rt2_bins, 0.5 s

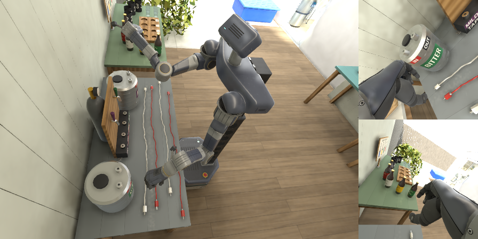R 541 -493 1216, 8 -38 -92, -34 -88 33, 29, tips 15 15 124, 16 76 125, 6 44 74, -10 40 66, -21 39 59. L 434 434 990, 1 25 -97, -100 9 1, 30, tips 15 -15 124, 16 -76 125, 6 -44 74, -10 -40 66, -22 -39 60. Base. Camera 458 699 1913, -17 -57 -80, -98 12 13

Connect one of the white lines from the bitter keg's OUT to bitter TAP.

0 145 103 86 64 143 155 211 128 134 127 128 124 128 128 128 128 128 128 127 128 128 128 134 133 108 144 129 130 210 128 122 127 128 132 128 128 128 128 128 128 127 128 128 128 128 128 128
